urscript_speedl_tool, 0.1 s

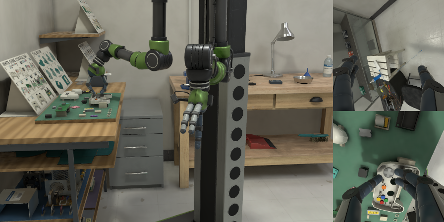R -372 398 1914, 0 100 0, 94 0 35, 26, tips 0 -22 145, 12 21 147, -12 21 147. L 73 343 996, -17 81 -56, 26 59 77, 126, tips 0 75 145, 12 -74 147, -12 -74 147. Base. Camera 474, 0 26 97, 100 1 0

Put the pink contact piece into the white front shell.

speedl(in_tool([0.000, 0.000, 0.000, 0.00, 0.00, 0.00]), a=5) # right
rq_move(200) # right
set_thumb([0.000, 0.000, 0.000]) # right
set_index([0.000, 0.000, 0.000]) # right
set_middle([0.000, 0.000, 0.000]) # right
speedl(in_tool([0.000, 0.000, 0.000, 0.00, 0.00, 0.00]), a=5) # left
rq_move(0) # left
set_thumb([0.000, 0.000, 0.000]) # left
set_index([0.000, 0.000, 0.000]) # left
set_middle([0.000, 0.000, 0.000]) # left
set_base([0.000, 0.000, 0.00])
